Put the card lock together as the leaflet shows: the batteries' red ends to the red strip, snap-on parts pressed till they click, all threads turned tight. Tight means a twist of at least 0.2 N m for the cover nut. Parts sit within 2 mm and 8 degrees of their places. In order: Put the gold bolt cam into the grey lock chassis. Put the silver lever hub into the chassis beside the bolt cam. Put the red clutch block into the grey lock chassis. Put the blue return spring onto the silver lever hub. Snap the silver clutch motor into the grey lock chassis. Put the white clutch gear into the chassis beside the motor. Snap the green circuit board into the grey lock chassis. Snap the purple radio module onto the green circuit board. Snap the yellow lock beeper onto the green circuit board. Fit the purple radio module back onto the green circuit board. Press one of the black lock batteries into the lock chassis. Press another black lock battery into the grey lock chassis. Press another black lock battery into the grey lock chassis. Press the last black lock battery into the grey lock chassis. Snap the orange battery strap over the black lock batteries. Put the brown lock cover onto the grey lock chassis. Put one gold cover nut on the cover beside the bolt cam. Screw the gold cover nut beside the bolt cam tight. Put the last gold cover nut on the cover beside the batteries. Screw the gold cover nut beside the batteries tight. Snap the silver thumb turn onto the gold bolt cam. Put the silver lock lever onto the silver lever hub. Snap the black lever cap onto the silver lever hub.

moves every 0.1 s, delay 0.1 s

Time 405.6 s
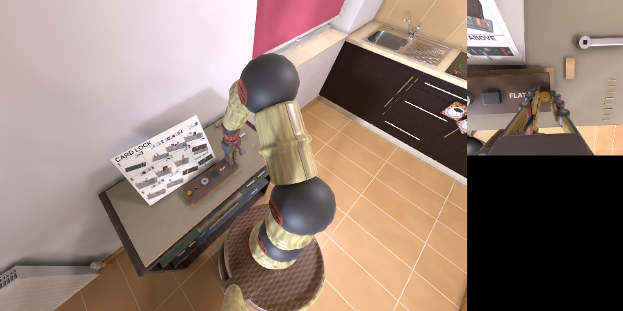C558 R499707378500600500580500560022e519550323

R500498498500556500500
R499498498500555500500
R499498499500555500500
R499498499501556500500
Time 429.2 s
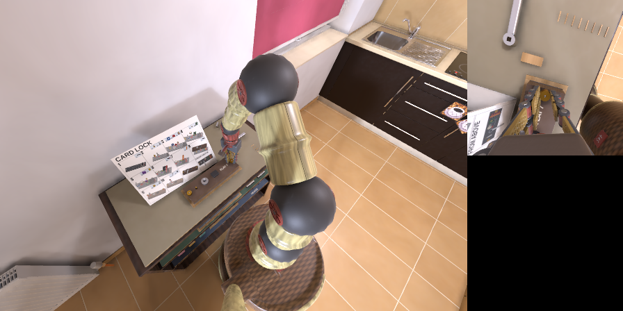C558 R499707379501600500587499451022e519550324

R500499499501558500500
R500499499501558500500
R500499499501558501500
R500498500501547501500
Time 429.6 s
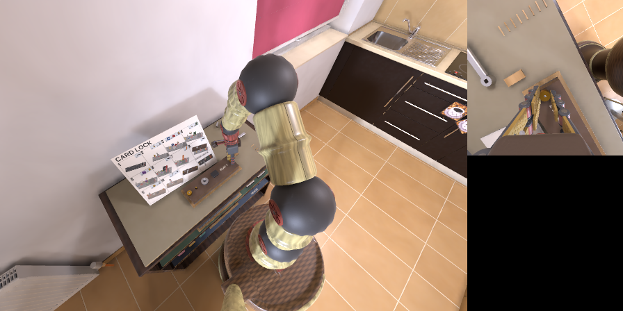C558 R499707378502600500515500401023e519551324

R500498500501525500500
R501498499500508500500
hold
hold
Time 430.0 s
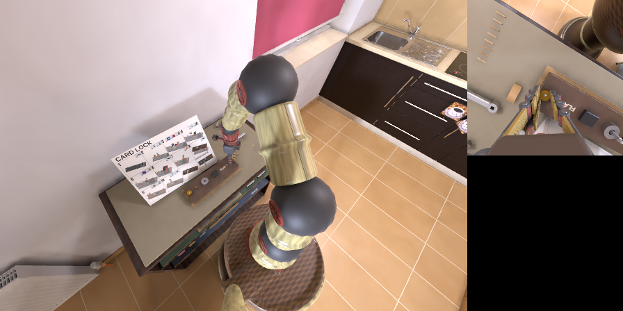C558 R499707378501600500474500404022e519551323

R501498499500510500500
R501498499500519500500
R501498499500516500500
hold
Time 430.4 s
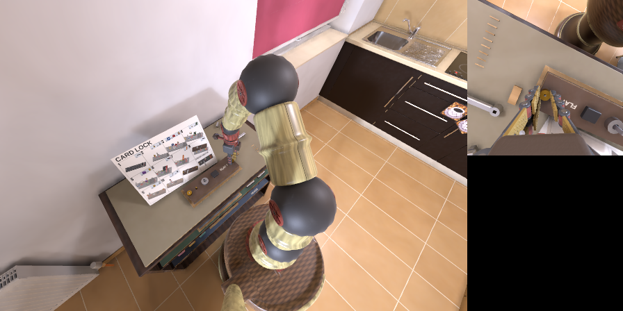C558 R499707378501600500466500406022e519551323

hold
R501498498500512500500
R501498498500520500500
R501498498500517500500
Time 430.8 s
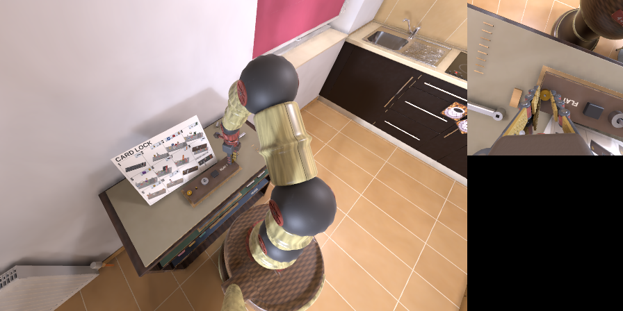C558 R499707378501600500454500411022e519551323

hold
hold
hold
R501498498500502499510
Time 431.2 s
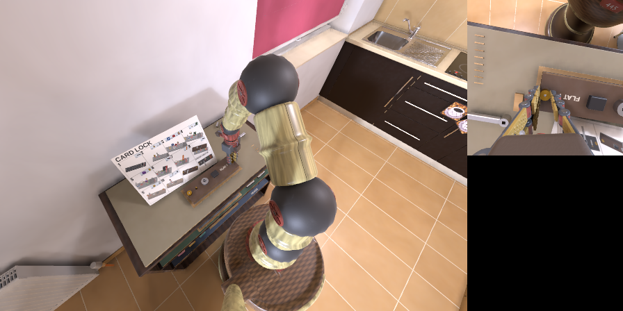C558 R499707378501600500442500418023e519550323

R501498498500502499506
hold
hold
hold
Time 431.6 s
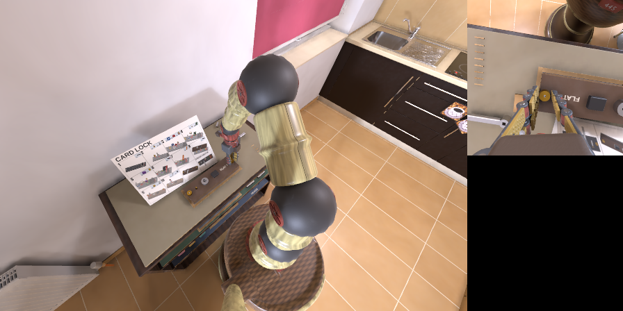C558 R499707378501600500441501419032e519550323

hold
hold
R501499500
R501493499500498501500
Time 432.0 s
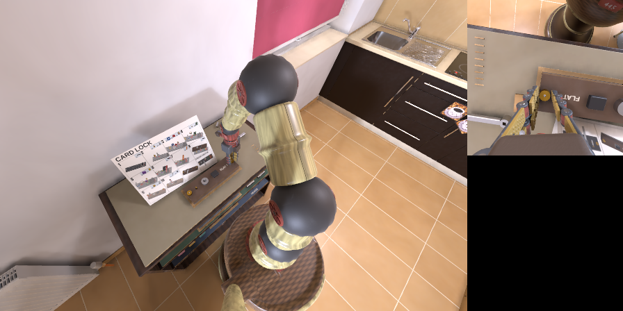C558 R499707378501600500441501419029e519551323

R502483498500496501500
R503476500500491500500
R504476504500485500500
R502482508500482500500
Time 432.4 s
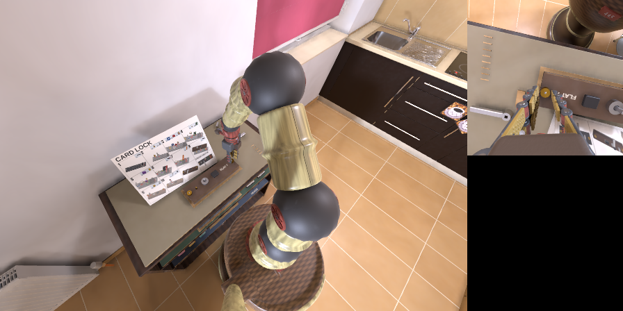C558 R500701379501600500448501414029e521548320

R499490513500485500500
R496496515499488500500
R495498516500490500500
R494497518500487500500
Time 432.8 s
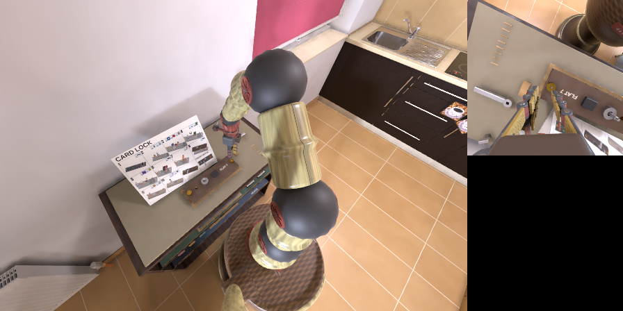C558 R499697384501600500467500406029e521547320

R493497523500483500500
R491497528500481500500
R490498530500480500500
R490498530501480501500
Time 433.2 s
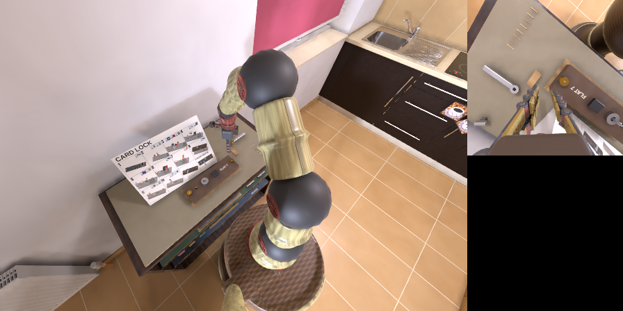C558 R495697394501600499490500401029e519550326

R490498530501480501500
R490498529501480500500
R490498529500480500500
R490498530500480500500
